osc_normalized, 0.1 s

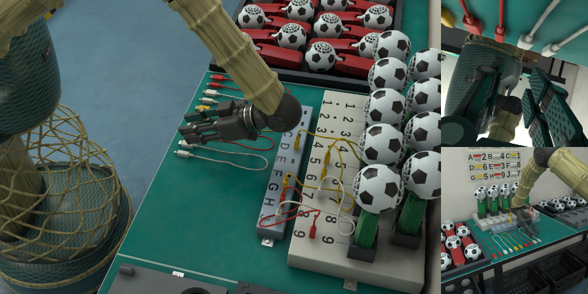R 621 -237 65, -90 18 -41, -19 -98 0, 32. Camera 798 -1071 889, -9 68 -73, 100 8 -5

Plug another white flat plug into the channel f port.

[-0.002, -0.002, -0.035, 0.000, 0.000, 0.000, 0.43]
